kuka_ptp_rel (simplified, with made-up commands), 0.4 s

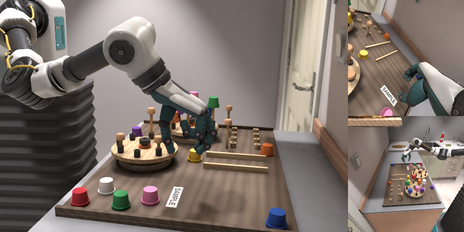R joints 40 52 71 58 -82 -25, 525 -569 114, 0 -1 -100, 98 19 0, 39, tips 15 20 124, 24 74 125, 6 74 125, -10 40 66, -21 39 60. Torso joints 365. Base. Camera 540 -1206 350, -6 96 -26, 100 6 0

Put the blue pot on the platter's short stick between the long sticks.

PTP_REL {A1 -0.12, A2 0.00, A3 0.34, A4 -0.05, A5 -0.06, A6 0.24}
GRIP(39.0)
SET_base({forward 0.7, left -83.7, turn_left 4.68})
